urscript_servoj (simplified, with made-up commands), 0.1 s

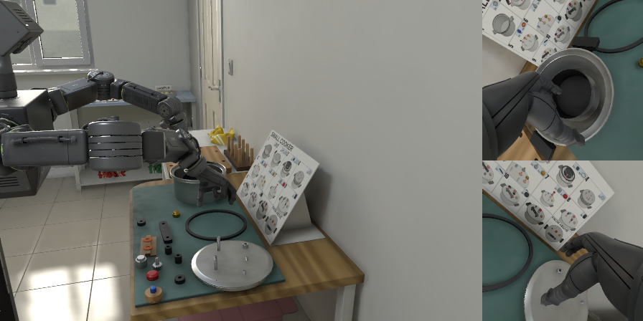R joints 101 38 -112 107 56 -62 82, 564 -116 152, 0 0 -100, 100 0 0, 75, tips 13 -4 104, 20 83 105, 6 83 105, -8 34 55, -18 33 50. L joints 105 59 -115 101 87 -57 24, 525 275 146, -26 10 -96, -90 32 28, 53, tips 13 6 104, 12 -83 106, 5 -37 62, -8 -33 55, -18 -33 50. Torso joints 714. Base. Camera 375 -1097 624, 24 91 -33, 97 -26 0
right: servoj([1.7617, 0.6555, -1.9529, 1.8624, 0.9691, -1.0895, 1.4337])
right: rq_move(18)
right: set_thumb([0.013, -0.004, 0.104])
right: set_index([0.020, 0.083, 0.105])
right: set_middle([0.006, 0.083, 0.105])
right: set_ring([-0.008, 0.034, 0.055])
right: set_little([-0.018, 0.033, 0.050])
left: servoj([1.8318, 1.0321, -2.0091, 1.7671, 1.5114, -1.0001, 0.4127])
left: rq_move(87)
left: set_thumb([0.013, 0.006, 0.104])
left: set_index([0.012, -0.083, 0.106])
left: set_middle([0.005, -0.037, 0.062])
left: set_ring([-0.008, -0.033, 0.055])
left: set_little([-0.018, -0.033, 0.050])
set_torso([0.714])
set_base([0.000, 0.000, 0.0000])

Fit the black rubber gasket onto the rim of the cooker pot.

right: set_thumb([0.013, -0.005, 0.104])
right: set_index([0.020, 0.084, 0.105])
left: servoj([1.8396, 1.0030, -1.9921, 1.8683, 1.4140, -0.9780, 0.5802])
left: rq_move(141)
left: set_thumb([0.013, -0.008, 0.093])
left: set_index([0.012, -0.072, 0.095])
left: set_middle([0.005, -0.036, 0.063])
set_base([0.000, 0.000, -0.0001])
